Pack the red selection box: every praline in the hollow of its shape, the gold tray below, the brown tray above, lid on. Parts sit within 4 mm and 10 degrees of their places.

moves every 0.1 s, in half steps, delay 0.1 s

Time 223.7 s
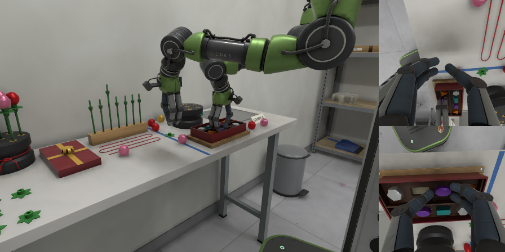C518 R526572463496600496429495430031t500475645i512524647m488524647e598494467 L481554430502600497451504587011t500515645i512487646m488486647e568499380

R505438505495486525500m500501500
R501422522499478520500m500501500
R492414547504466512500
R483426581509456495500
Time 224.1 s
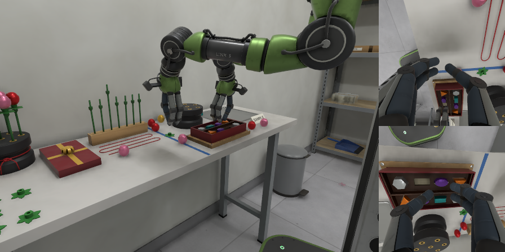C518 R526559466484599494440485422032t500475645i512524647m488524646e609497469 L482554430502600497451504587011t500515645i512487646m488486647e568499380

R475454609511450478500
R471478625510446472500
R470494633507438481500
R472498635505430491500
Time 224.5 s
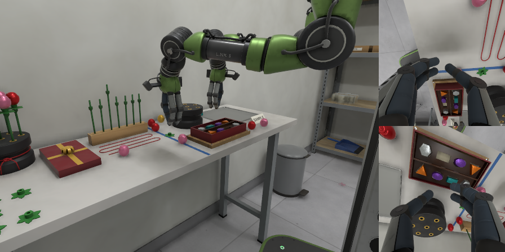C518 R522553483497600496462495408032t500475645i512524647m488524646e605496471 L481554430502600497451504587011t500515645i512487646m488486647e567499380

R475500637504426499500
R477498637502424502500
R477500637502424502500
R472500635502424502500
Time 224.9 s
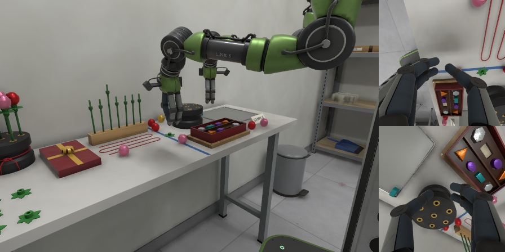C518 R518553507501600496505496400032t500475645i512524647m488524646e604496476 L481554430502600497451504587011t500515645i512487646m488486647e568499380

R472500635502424502500
R472502635500426502500
R472504633500426502500
R474518621500432502500
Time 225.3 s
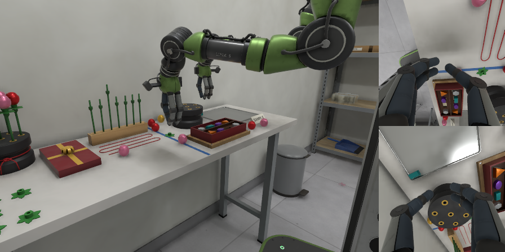C518 R513553530503600497547495412032t500475645i512524647m488524646e601494483 L481554430502600497451504587011t500515645i512487646m488486647e568499380

R478542602500442502500
R486568573500460502500
R492584544498476502500
R497580521500488502500
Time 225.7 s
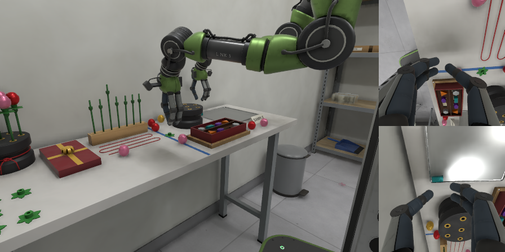C518 R510563548504600497574495433032t500475645i512524647m488524646e594490494 L481554430502600496451504587011t500515645i512487646m488486647e568499380

R501564506500494502500
R502542500
hold
hold
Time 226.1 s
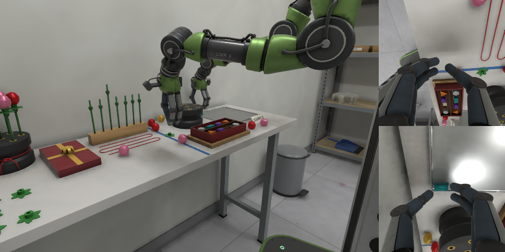C518 R510572549504600497575495435032t500475645i512524647m488524646e591488496 L481554430502600496451504587011t500515645i512487646m488486647e568499380

hold
hold
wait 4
R500510498t500498500i500502500m500502500
R500520498
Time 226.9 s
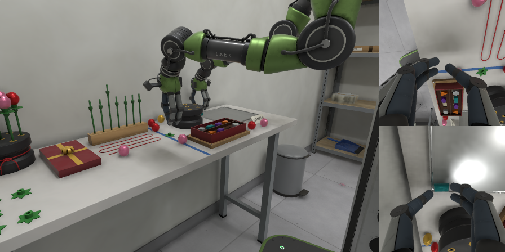C518 R510573549503600497575496434032t500475645i512524647m488524646e591488496 L481554430502600496451504587011t500515645i512487646m488486647e568499380

R500526498
R500526498
R502522498
R502516500
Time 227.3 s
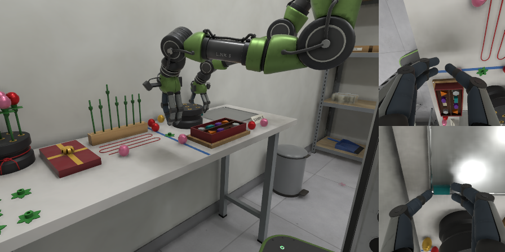C518 R509577549503600497575496434036t500473645i512526647m488526646e589487497 L481554430502600496451504587011t500515645i512487646m488486647e568499380

R502508500
hold
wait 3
Rt500504500i500495500m500496500
Ri500494500
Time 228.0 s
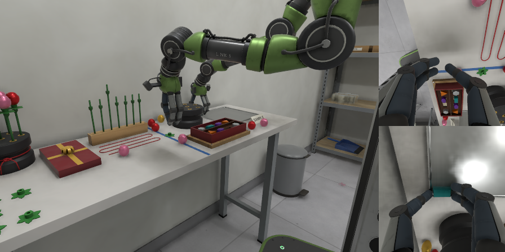C518 R509579549503600497575496434036t500473645i512526647m488526646e588486498 L481554430502600496451504587011t500515645i512487646m488486647e568499380

Rt500505500m500496500
Rt500499500i500500499m500495500
Rt500502500i500497499m500499500
Rt500506498i500494498m500497499
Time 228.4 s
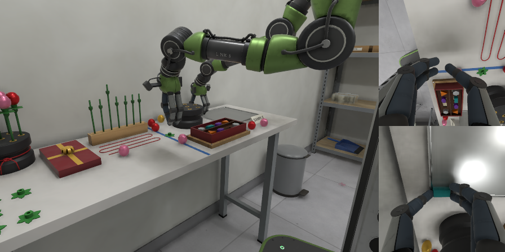C518 R509579549503600497575496434031t500474646i512523647m488522647e588486498 L481554430502600496451504587011t500515645i512487646m488486647e568499380

R502496500
R502484500i500496499
R502466500m500497499
R502440498t500504499
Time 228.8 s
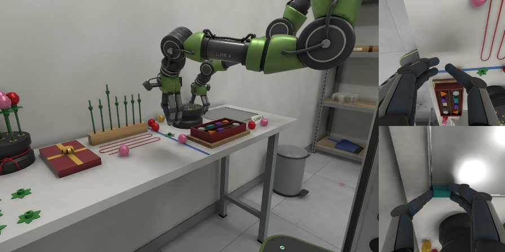C518 R509578549503600497575496434029t500476645i512522646m488523646e589487497 L481554430502600496451504587011t500515645i512487646m488486647e568499380

R501418496500502502500m500496499
R508400483500510502500
R512390468500520500500
R523408436500538500500t500504499i500496499
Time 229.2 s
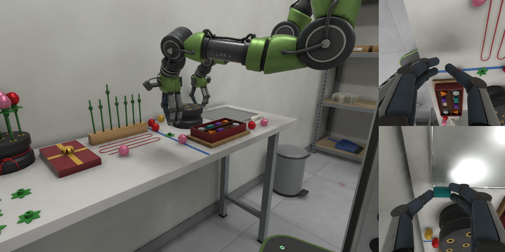C518 R510566548502600498574497433029t500476645i512521646m488523646e594490494 L481554430502600496451504587011t500515645i512487646m488486647e568499380

R533436406500554500500
R542468383500566500500
R545486375500572502500i500498500
R547496372500576502500
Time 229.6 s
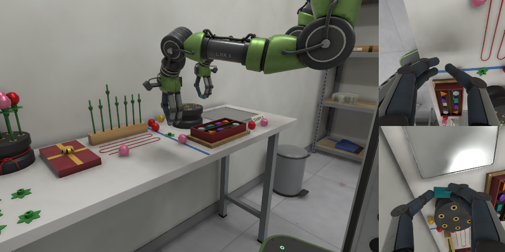C518 R514553534501600497554497416028t500476645i512520646m488523646e602494485 L481554430502600496451504587011t500515645i512487646m488486647e568499380

R547500372500578500500
R545500373498578500500
R545500373498576500500t500505499m500495498
R545502371498576500500
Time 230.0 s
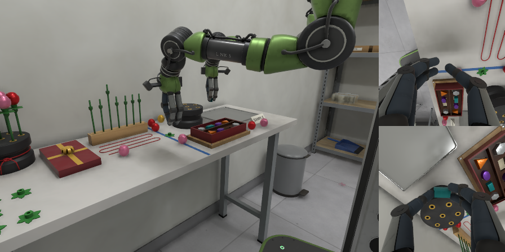C518 R521553512499600497511497401028t500476645i512520647m488523646e609497477 L481554430502600496451504587011t500515645i512487646m488486647e568499380

R547502370498574500500
R547502370495572507500
R547506374494566513500
R545524387490556516500
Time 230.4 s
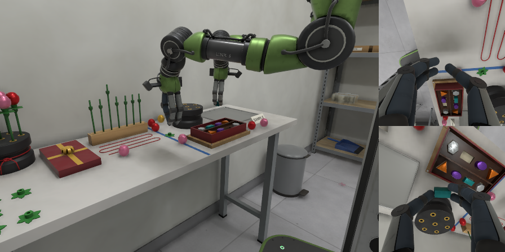C518 R528553490495600497468496405027t500477645i512520647m488523646e612498473 L481554430502600496451504587011t500515645i512487646m488486647e568499380

R539546406490548514500
R527568434492538503500
R515578460495530491500
R505564481498520484500
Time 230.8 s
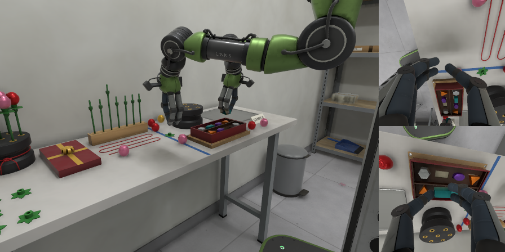C518 R535559473486599496441489420027t500477645i512520647m488523646e618498471 L482554430502600497451504587011t500515645i512487646m488486647e568499380

R501542492500512484500
R502518498501506490500
R502506500
hold
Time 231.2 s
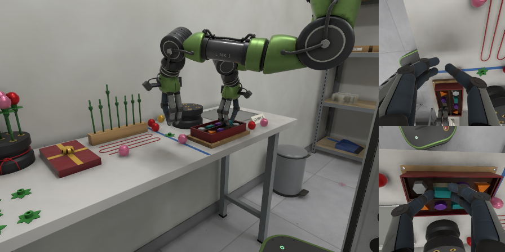C518 R535568471494600497433494426027t500477645i512520647m488523646e611497470 L481554430502600496451504587011t500515645i512487646m488486647e567499380

hold
hold
hold
hold
